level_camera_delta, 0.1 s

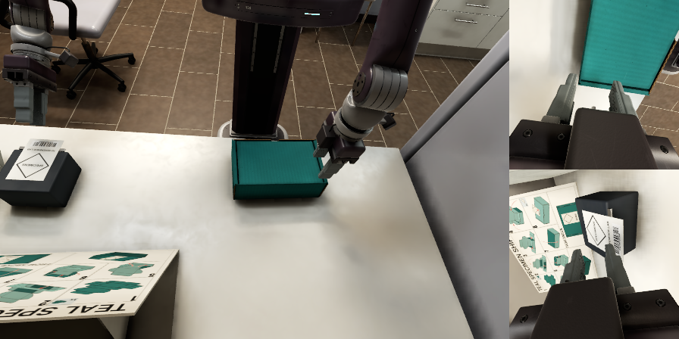R -450 471 420, 4 56 -83, -3 83 56, 30. L 205 475 348, -8 100 5, -10 -5 99, 47. Base. Camera 607, 8 83 56, 99 -10 0

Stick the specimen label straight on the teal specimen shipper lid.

R500496508499500500500 L500495507499500500500 B475504494
